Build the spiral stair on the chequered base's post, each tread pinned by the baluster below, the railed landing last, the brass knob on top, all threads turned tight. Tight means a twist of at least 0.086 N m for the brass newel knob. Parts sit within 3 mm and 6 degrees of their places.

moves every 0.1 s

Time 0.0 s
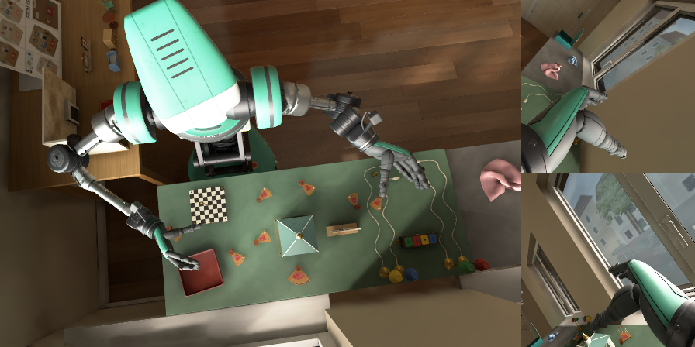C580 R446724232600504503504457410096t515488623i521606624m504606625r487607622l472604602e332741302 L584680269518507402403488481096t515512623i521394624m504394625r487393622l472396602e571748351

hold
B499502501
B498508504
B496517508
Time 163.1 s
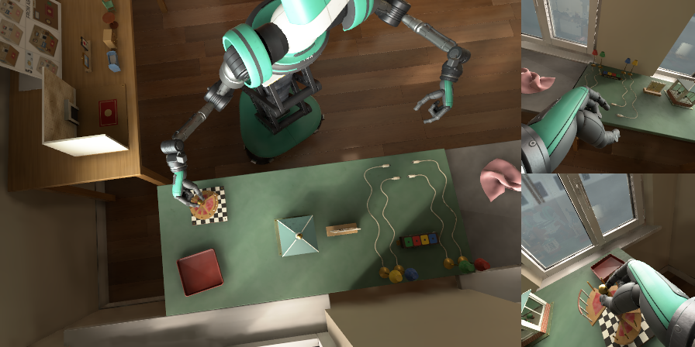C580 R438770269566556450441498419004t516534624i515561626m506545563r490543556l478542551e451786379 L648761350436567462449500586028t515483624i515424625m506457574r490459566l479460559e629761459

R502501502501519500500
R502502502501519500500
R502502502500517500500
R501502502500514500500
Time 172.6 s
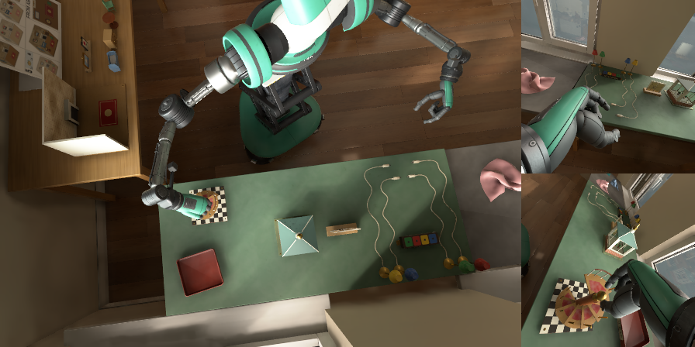C580 R441768266500600497598500480015t509524625i515565625m507544574r490540566l479539560e420745347 L648761350436567462449500586028t515483624i515424625m506457574r490459566l479460559e629761459

R507500522
R495499516t507507499
R480499507t505508499
R480500493t501502500
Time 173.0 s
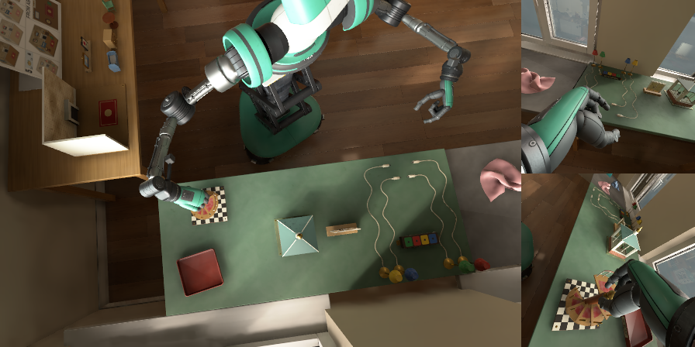C580 R438768272500600497598499480009t517530624i515565625m507544574r490540566l479539560e420750351 L648761350436567462449500586028t515483624i515424625m506457574r490459566l479460559e629761459

R490501482t499500500
R493500477
R491500477t499499500
R505500485i500493499
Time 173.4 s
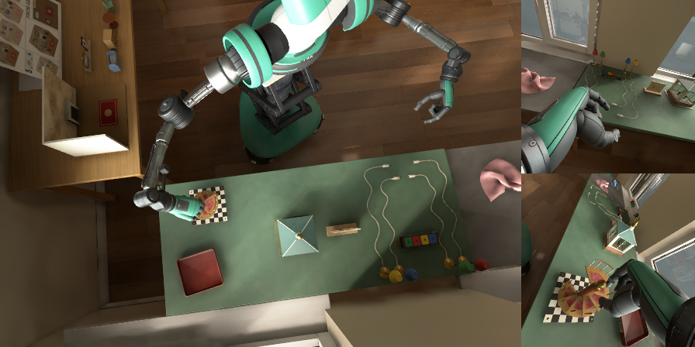C580 R435768263500600498598499480011t515529624i515566626m507544574r490540566l479539560e420743345 L648761350436567462449500586028t515483624i515424625m506457574r490459566l479460559e629761459

R521500495i500497499
R521500508
R511499518i500501500
R506500522
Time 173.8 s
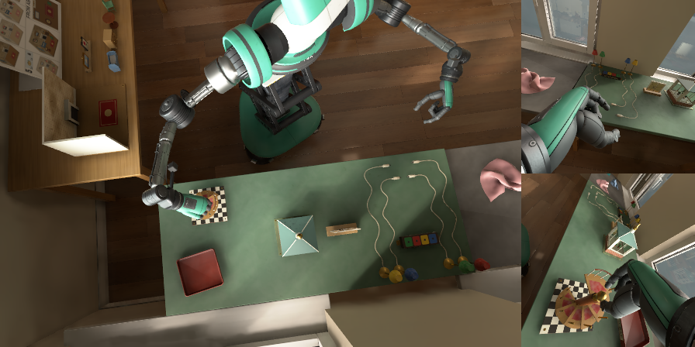C580 R441768267500600497598500480015t509523625i515564625m507544574r490540566l479539560e420746346 L648761350436567462449500586028t515483624i515424625m506457574r490459566l479460559e629761459

R507500522
R495499516t507508499
R480499507t505508499
R480500493t501502500
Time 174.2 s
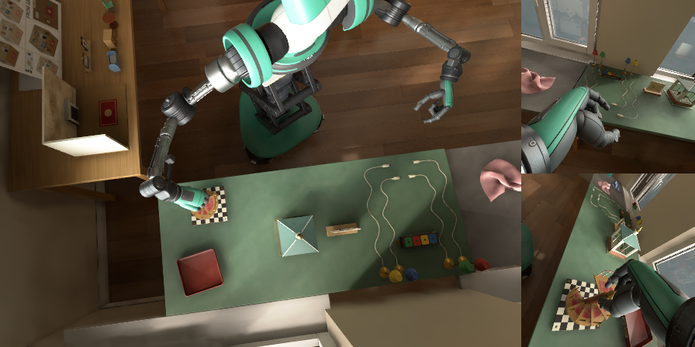C580 R438768272500600497598499480009t517530624i515565625m507544574r490540566l479539560e420750351 L648761350436567462449500586028t515483624i515424625m506457574r490459566l479460559e629761459

R489501482t499500500
R493500477t498499500
R491500477i499495499e499479485
R505500485i500493499
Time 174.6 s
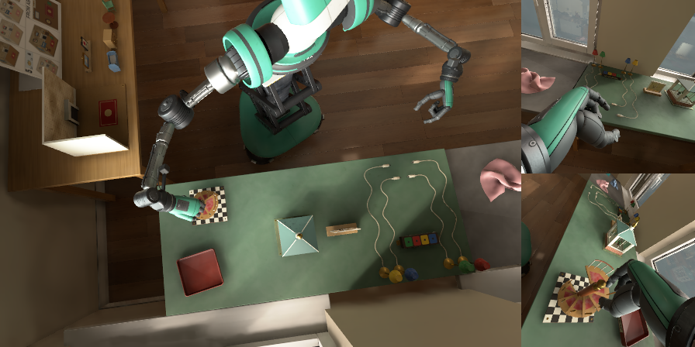C580 R435768263500600498598499480011t515529624i515566625m507544574r490540566l479539560e420744345 L648761350436567462449500586028t515483624i515424625m506457574r490459566l479460559e629761459

R521500495i500497500
R521499508
R510499518i500501500
R506500522
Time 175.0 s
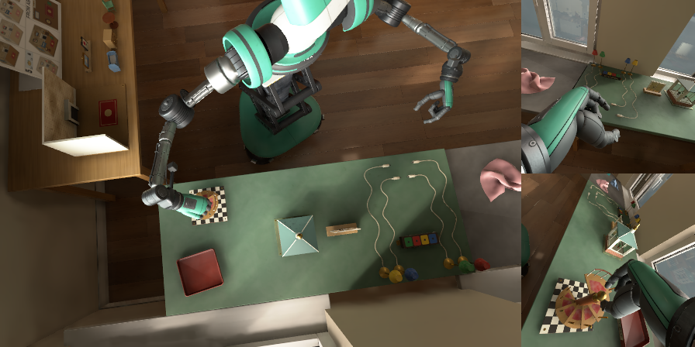C580 R441768266500600497598500480015t509524625i515565625m507544574r490540566l479539560e420746347 L648761350436567462449500586028t515483624i515424625m506457574r490459566l479460559e629761459

R507500522t506503500
R495499516t508507499
R480499507t505508499
R480500493t501502500
